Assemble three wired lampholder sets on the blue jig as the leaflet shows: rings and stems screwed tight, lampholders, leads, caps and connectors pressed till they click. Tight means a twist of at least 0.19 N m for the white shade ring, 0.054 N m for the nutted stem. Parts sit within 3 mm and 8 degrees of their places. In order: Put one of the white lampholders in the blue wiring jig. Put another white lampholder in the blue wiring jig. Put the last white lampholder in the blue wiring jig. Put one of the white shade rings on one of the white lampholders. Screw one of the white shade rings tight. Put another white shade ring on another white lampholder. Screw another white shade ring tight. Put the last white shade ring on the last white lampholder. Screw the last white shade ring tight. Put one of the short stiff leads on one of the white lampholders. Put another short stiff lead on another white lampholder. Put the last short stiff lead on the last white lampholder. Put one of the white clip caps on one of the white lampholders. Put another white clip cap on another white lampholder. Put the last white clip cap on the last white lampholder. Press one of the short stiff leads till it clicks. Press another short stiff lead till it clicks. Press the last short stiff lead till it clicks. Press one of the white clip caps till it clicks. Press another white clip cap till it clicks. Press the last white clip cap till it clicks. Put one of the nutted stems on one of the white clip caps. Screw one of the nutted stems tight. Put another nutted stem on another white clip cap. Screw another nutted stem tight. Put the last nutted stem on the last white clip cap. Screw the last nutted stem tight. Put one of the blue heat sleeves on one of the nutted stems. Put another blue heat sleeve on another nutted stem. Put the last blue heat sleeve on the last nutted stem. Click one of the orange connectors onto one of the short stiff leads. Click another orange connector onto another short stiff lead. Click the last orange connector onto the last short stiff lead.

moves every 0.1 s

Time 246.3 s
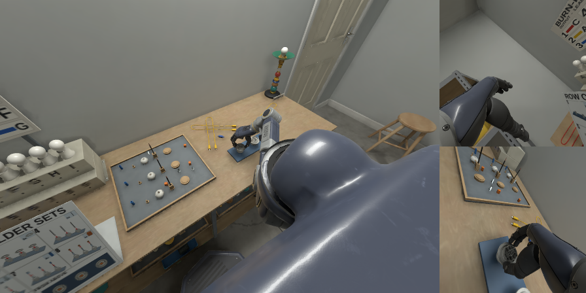C549 R529660392498600501405498530042t514517624i524575626m506575625r490540566l479539560e543620317 L356579217426562475564577499096t515512623i521394624m504394625r487393622l472396602e431625179 E457549

R500502498500559500500
R500502499500560500500t501501501
R501502499500557500500
R501501499500554500500m500501501
R500501499500552500500t502501500e482506476
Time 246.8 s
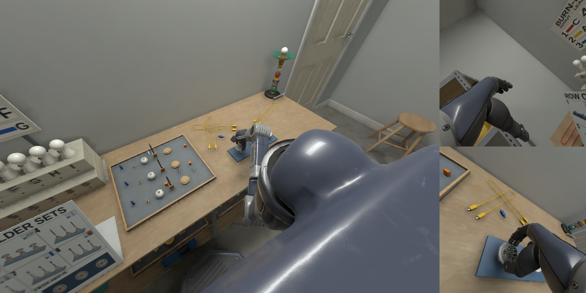C549 R529660392500600502478498598042t514519625i524575626m507576625r490540566l479539560e533631294 L356579217426562475564576499096t515512623i521394624m504394625r487393622l472396602e431625179 E457549

R500502499500550500500t503500500e479502486
R500502499500549500500
R501502499500550500500m499499501
R502502499500551500500
R502503499500555500500
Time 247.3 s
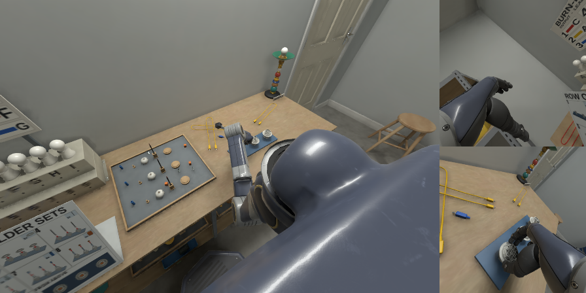C549 R529661392501600502565498576042t517519625i524575626m506577626r490540566l479539560e524630294 L356580217426562475564576499096t515512623i521394624m504394625r487393622l472396602e432625179 E457549

R502503499499559500500t499500500m500497500
R501503499499561500500
R501502499499557500500t498500500
R500498498499536500500
R501494498500510500500m499497500
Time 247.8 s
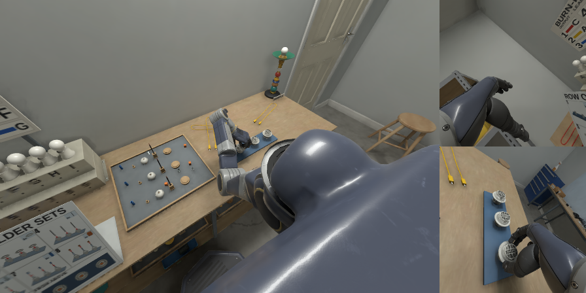C549 R529660391502600500600498500042t515519625i524575626m506576626r490540566l479539560e512619314 L356579216426562475564576499096t515512623i521394624m504394625r487393622l472396602e432625178 E457549

R502494498500478500500
R501496499500453501500
R500498498500443501500m500501500
R500498499501441500500
R501499500501442500500
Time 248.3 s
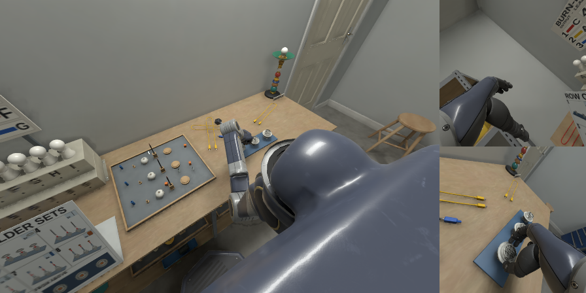C549 R529659392501600501562499579041t515519625i524575626m506575626r490540566l479539560e522629297 L356579217426562475564576499096t515512623i521394624m504394625r487393622l472396602e432625179 E457549

R502499500501445500500e526509477
R501499500501447500500e529505488
R501500499501448501500e529501498
R501499500501447501500e531497509
R502500500500445501500e532492520
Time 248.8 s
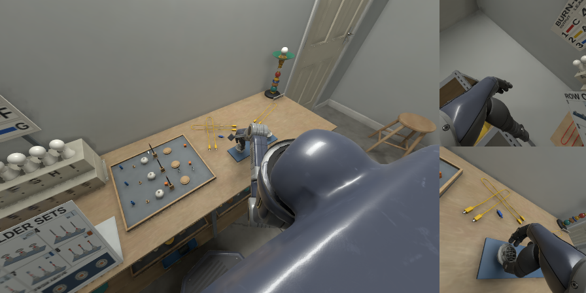C549 R529659392500600502467498594041t515519625i524575626m506575626r490540566l479539560e536631293 L356579217426562475564576499096t515512623i521394624m504394625r487393622l472396602e431625179 E457549

R503500499500443501500
R502500500500441501500
R502499500500441501500
R502498500499441501500
R502498500499452501500
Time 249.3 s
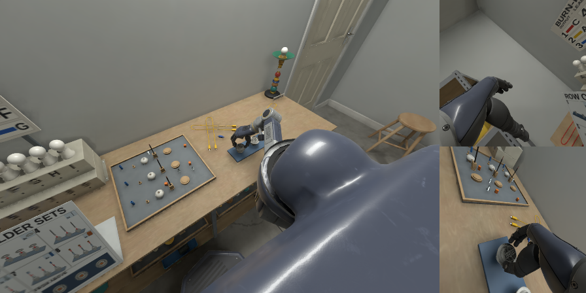C549 R529659392499600500401499515042t515518625i524575626m506575626r490540566l479539560e550619314 L356579217426562475564577499096t515512623i521394624m504394625r487393622l472396602e431625179 E457549

R502497500500475501500
R501498498
hold
R501499499500500500500
hold
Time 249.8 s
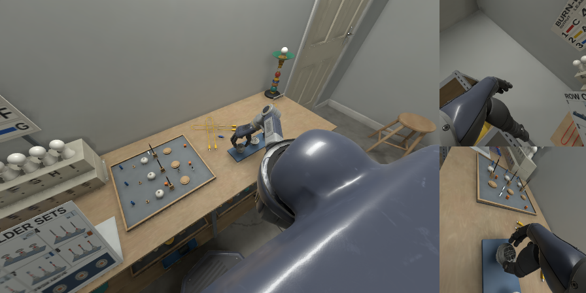C549 R529659392498600500400498502042t515518625i524575626m506575626r490540566l479539560e551615320 L356579217426562475564577499096t515512623i521394624m504394625r487393622l472396602e431625179 E457549

R500499500
R500501499
R500505499
R500506498500511500500
R500504499500535500500
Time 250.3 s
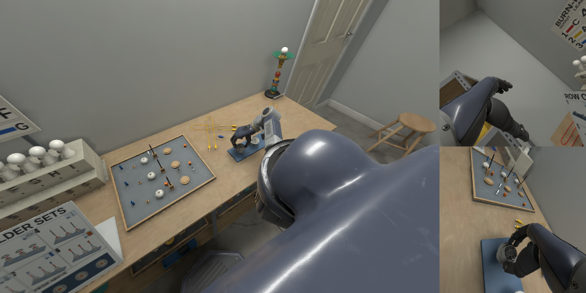C549 R529661392498600500401498515042t514518625i524575626m506575625r490540566l479539560e551616318 L356579217426562475564577499096t515512623i521394624m504394625r487393622l472396602e431625179 E457549

R500503498500553500500m501501500
R500502498500559500500t501501500
R500502498499560500500
R499502499499559500500
R500502499500557500500t502501500m499499500e470511471
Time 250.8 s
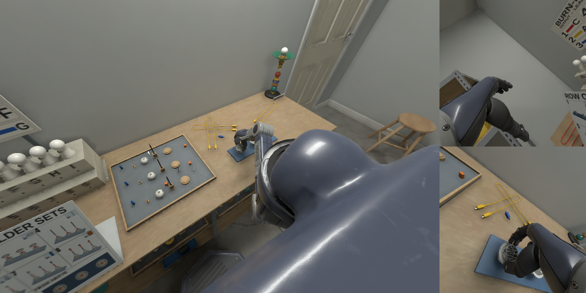C549 R529661392499600501467499594043t513518625i524575626m507577626r490540566l479539560e540630295 L356579217426562475564576499096t515512623i521394624m504394625r487393622l472396602e431625179 E457549

R500501499501555500500t503501499e468507481
R500501499500553499500m499498499e470502492
R501501499500553499500m500497499e470498503
R501501499500555499500m500496499e470494514
R500501499500557499500
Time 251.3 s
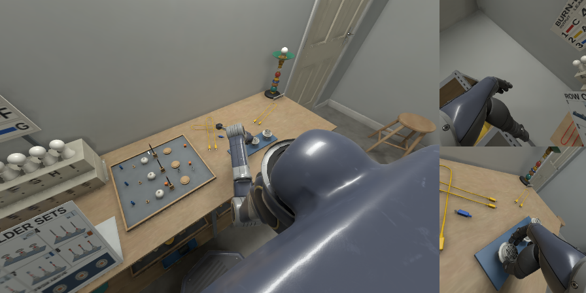C549 R529661392501600501562499578042t516519624i524575626m506578626r490540566l479539560e523630293 L356579217426562475564576499096t515512623i521394624m504394625r487393622l472396602e432625179 E457549

R500501499500559500500m500495499
R500501499500560500500i500500499
R500501499499559499500t501500501
R499497498499540499500m500494499
R499493498t500499501i500501500m500496499
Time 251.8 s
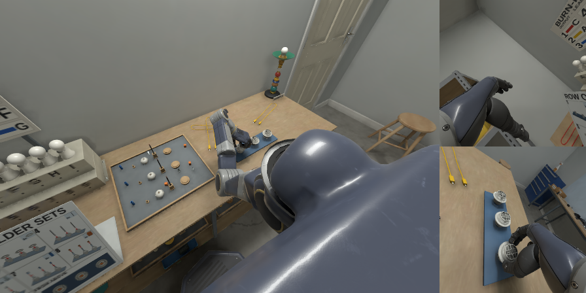C549 R529661392502600500600498500042t516519624i524575625m507577626r490540566l479539560e510619313 L356579216426562475564576499096t515512623i521394624m504394625r487393622l472396602e432625178 E457549

R500493498500484500500t499503500i500499500r500500499l500500499
R501495498500457500500t499500500i500500501m500501501r499500500l501500500
R501498498500444500500m500501501r499500500
R500499499500441500500r500500501
R501500500500442500500
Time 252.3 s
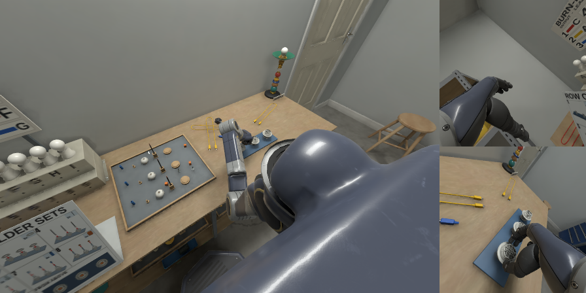C549 R529659392501600501565499576041t515519624i524575626m507575626r490540566l479539560e519629298 L356579217426562475564576499096t515512623i521394624m504394625r487393622l472396602e432625179 E457549

R501499500501444500500e527510475
R501499500501447501500e529506486
R501500499501449501500e528502496
R501500499500450501500
R502500499500450501500e518495518
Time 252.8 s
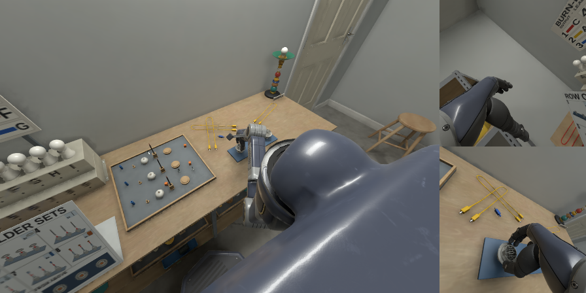C549 R529659392500600501473499596041t515519624i524575626m507575626r490540567l479539560e532631292 L356579217426562475564577499096t515512623i521394624m504394625r487393622l472396602e431625179 E457549

R501499500500448501500
R502500500500445501500
R502499500500442501500
R502499500500441501500
R502499500499443501500
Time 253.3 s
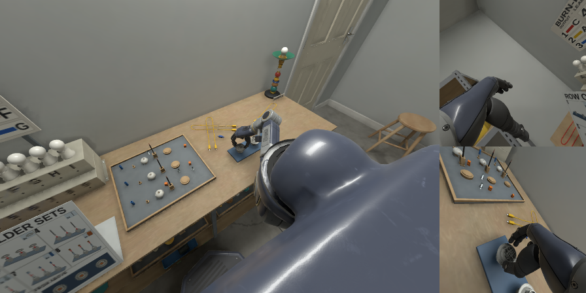C549 R529660392499600501403499524042t516518625i524575626m507575626r490540567l479539560e543622312 L356579217426562475564577499096t515512623i521394624m504394625r487393622l472396602e431625179 E457549

R502502499499463501500
R501505499500489501500t499500500
R500505498500520500500
R500502498500545500500
R501502498499558500500
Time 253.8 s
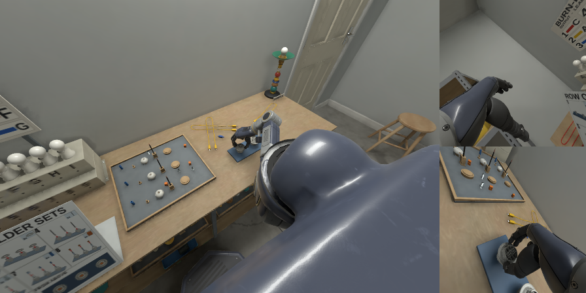C549 R529661392498600501410498544043t513517624i524575626m507575625r490540567l479539560e543622312 L356579217426562475564577499096t515512623i521394624m504394625r487393622l472396602e431625179 E457549

R501502499499561500500t502501500
R500502499500559500500m499500500
R500502499500557500500t502502500e475513464
R501502499500555500500e472507474
R501502499500553500500e472503484
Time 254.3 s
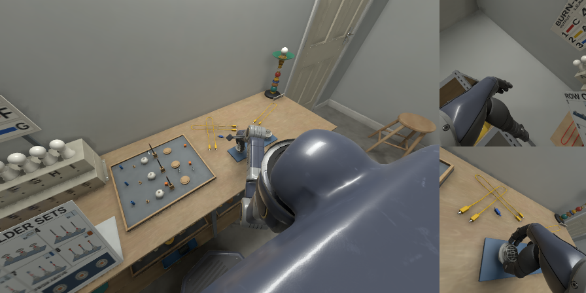C549 R529661392499600502494498600042t515518624i524575626m506577625r490540567l479539560e530631292 L356579217426562475564576499096t515512623i521394624m504394625r487393622l472396602e431625179 E457549

R502502499500553500500e471499495
R502502499500555499500e466495506
R501502499499556499500m500498500
R501502499499558500500
R502502499500560500500m500498500
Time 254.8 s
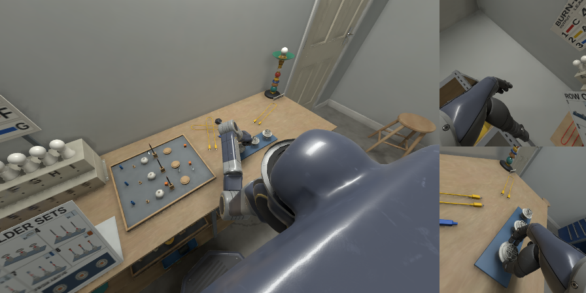C549 R529661392501600501583499556041t516519624i524575626m506576625r490540567l479539560e514628297 L356579217426562475564576499096t515512623i521394624m504394625r487393622l472396602e432625179 E457549

R501502499500561500500
R501502499499554499500t500499500
R501501499499531499500
R501501498500511500500m500498501
hold
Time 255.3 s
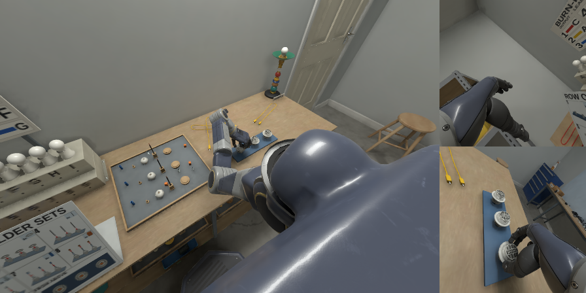C549 R529661392503600500600498499042t516519624i524575626m507575625r490540567l479539560e505617313 L357579216426562475564577499096t515512623i521394624m504394625r487393622l472396602e432625179 E457549

hold
Rt499500499
Rt499500500
R500500499
R500497499m499500500
R501494499500493501500e497503494
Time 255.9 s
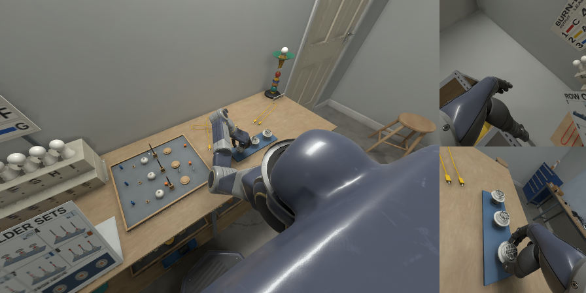C549 R529661392502600500600498499042t515518624i524575626m506575626r490540567l479539560e505617313 L356579216426562475564576499096t515512623i521394624m504394625r487393622l472396602e432625179 E457549

R501494499500471501500
R501497499500450500500
R501498498501442500500
R501499499501441500500m501501500
R501499500501442500500e532515471
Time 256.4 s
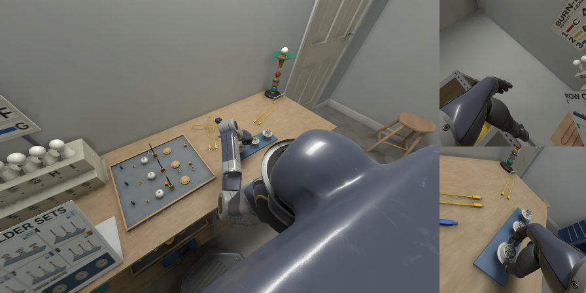C549 R529659392501600501567499574042t515518624i524575626m506575626r490540567l479539560e514628295 L357579216426562475564576499096t515512623i521394624m504394625r487393622l472396602e431625179 E457549

R501499500501443500500e535510482
R501500500501445501500e534506493
R501500499500447501500e531502504
R501499499500447501500e529498515
R502500499500447501500
